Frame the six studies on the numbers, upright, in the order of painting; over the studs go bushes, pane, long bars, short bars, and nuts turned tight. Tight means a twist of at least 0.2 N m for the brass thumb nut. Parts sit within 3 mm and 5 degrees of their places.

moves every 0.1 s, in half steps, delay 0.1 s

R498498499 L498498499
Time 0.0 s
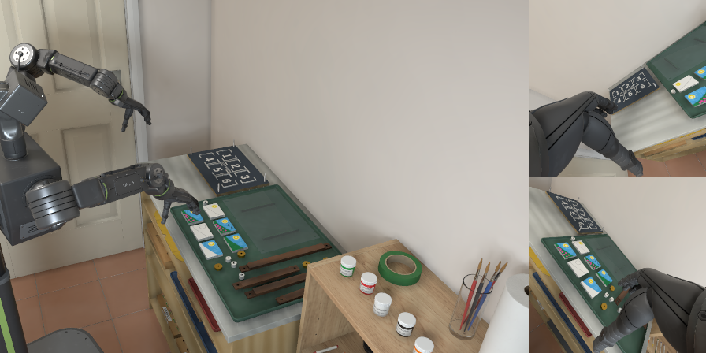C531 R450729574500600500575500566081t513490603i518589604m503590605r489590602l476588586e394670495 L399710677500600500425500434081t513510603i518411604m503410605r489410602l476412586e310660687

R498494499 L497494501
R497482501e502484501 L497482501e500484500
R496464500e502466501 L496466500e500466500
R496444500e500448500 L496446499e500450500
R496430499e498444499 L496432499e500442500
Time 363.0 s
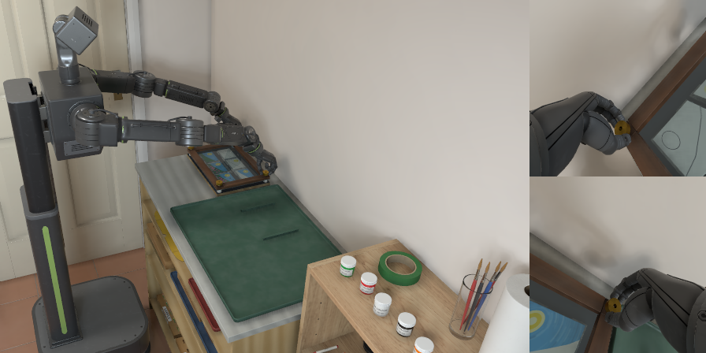C531 R516772712500600500595500531019t512522604i520554605m505554605r492534550l482533545e448701650 L480772781500600500405500468018t514476604i520445604m505445604r492467550l482467545e385709769

R494498498500442500500t499500500i500501500m500501500 L499498497500442500500t500501500i500498500m500498500
R496498499500444500500t499499500i500502500m500502500 L497498497501444498500t500501500i500498500m500498500
R496498499500460500500t500498500i500502500m500503500 L497498497501460498500t501502500i500497500m500497500
Rt500495500i500505500m500505500r500500501l500500501 Li500499500
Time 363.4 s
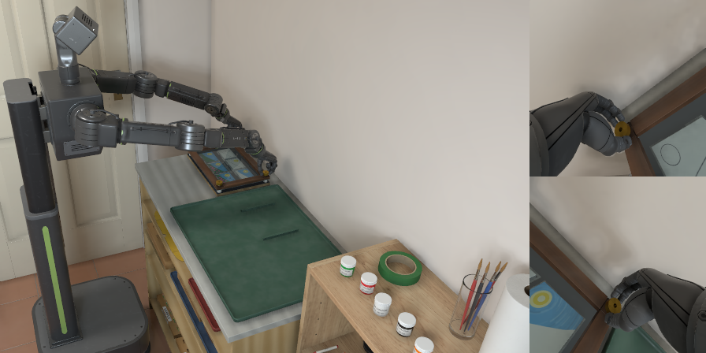C531 R516772713500600500581500558024t512521605i520557606m505557605r492533552l482533547e448703647 L480772781500600500419500442024t513480604i520442605m505443605r492466551l482467547e387708766

Rt501496500i500504500r500500502
Rt501498500i500502500m501503500l500499502
Rr500500502l500500501
Rt500504500i500496500m500497500r500500502l500500502 Lt498497501i500500501m500502501r500500504l500500504
R495496496501504498500t500506500i500494500m500495500 L496498499500504500500t498495500i500503501m500504500
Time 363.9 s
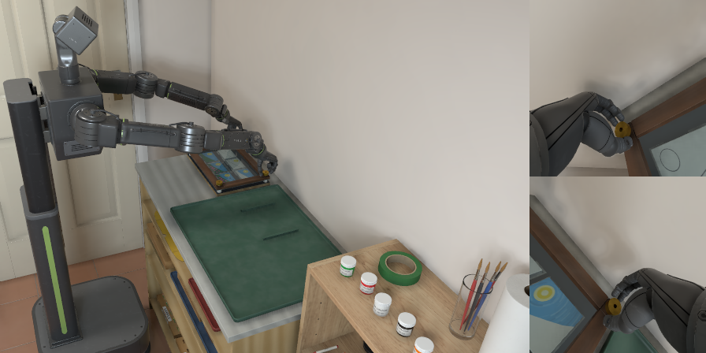C531 R516772713500600500579500561031t512517605i520561606m505561605r492533554l482533548e448704646 L480772781500600500421500439026t514481604i520442605m505442605r492467552l482467547e388708766

R495496496501508498500i500494500m500495500 L496498499500508500500l500500503
R496496499500514500500t500501500i500498500m500499500 L494498498500512500500t500495499i500501500m500501500e502496501
R496498499500520500500t501510497i500495498m500496498 L494498498500520500500t501485496i499504498m500505498r500499499l500500499
R494498498500542500500t502519494i499491497m500492497r500500498l501500498 L494498498500542500500t502476492i498509497m500509496r500500497l501500498
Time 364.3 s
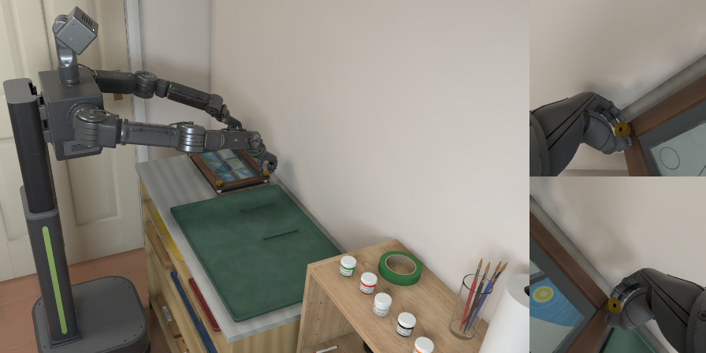C531 R516772712500600500582500557022t513521605i520556606m505557605r492533555l482533550e448703646 L480772781500600500418500443021t513478605i520444605m505445605r492466555l482467550e387708766

R494498498500560500500t502516495i499493497m500494497e493486536 L496498499500560500500t502475490i498511496m500511495
R496496499501554498500t502516495i498492498m500494498r500500497 L496496499500554500500t502476490m500511495l501500498
Rt503518494i498490497m499492497l500500498 L496496499501534498500t502474490i499513496m500512495r500500498l501500498
Rt504522492i498488496m499490496r500500498 Lt502471487i499515495m500514494r500500498
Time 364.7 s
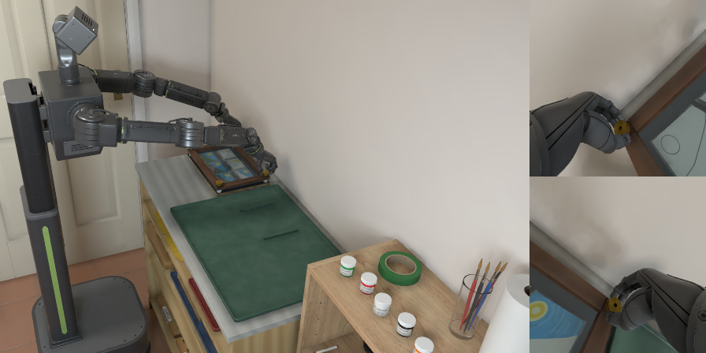C531 R516772712500600500594500533018t512524604i520555605m505556604r492533553l483533548e448701650 L480772781500600500406500466017t514475604i519444605m505446604r492467553l483467548e385708769

R497496497500506500500r500500498l500500498 Lr500500498l500500498
R497496497500502500500t504524491m500490496r500500498l501501498 Lt502474489i498513496m499512495r500500498l500500498
Rt504522492i498490497m500492497r500500498 Lt501477491i498511497m499511496r500500498
Rt504521493r500500498l500500498 Lt501479493i498509498m499509497r500500498l500500498
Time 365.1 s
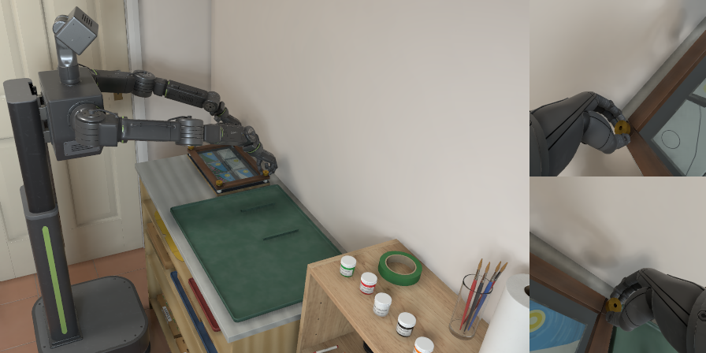C531 R516772712500600500595500530017t512524604i520554605m505554604r492533550l483534545e448700650 L480772781500600500405500470017t513475604i520445605m505446604r492467550l483467545e384709769

R497496497500492500500t502511497i499495499m500496499r500500499l500500499 L499496497500492500500t501489497i499505499m500505498r500500499l500500499
R497496497500476500500t499500500i500499500m500499500r500500501l500500501 L499498497500478500500t501500500i500501500m501500500r500500501l500500501
R496498499500458500500t500499500i500501500m500501500l500500501 L498498499500458500500t500501500i500499500m501499500
R496498499500442500500t500499500m500501500 L498498499500442500500t500501500i500498500m500499500
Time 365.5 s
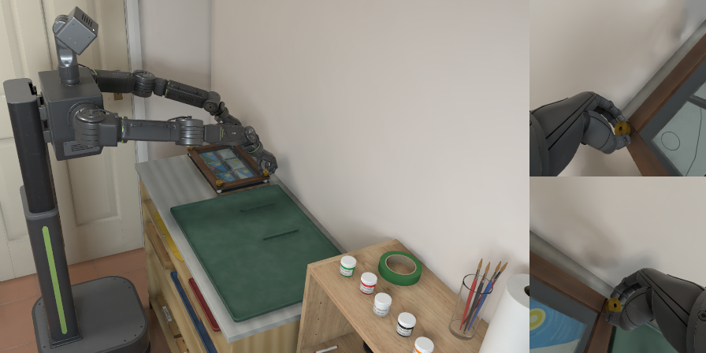C531 R516772712500600500593500536020t512523604i520555605m504555605r492533550l482534545e448701649 L480772781500600500407500464020t513477605i520445605m506445605r492467549l482467545e385708768

R497498497500444500500t500499499i500502499m500502499 L496498499500444500500t501501499i500497499m500498499
Rt499498500i500503500m500503500 L497498497500460500500i500497500m500497500
Rt499497500i500504500m500503500 Lt501504500i500496500m500496500r500500502l500500501
R496498499500492500500t499497500m500501500 Lt501504500i500498500
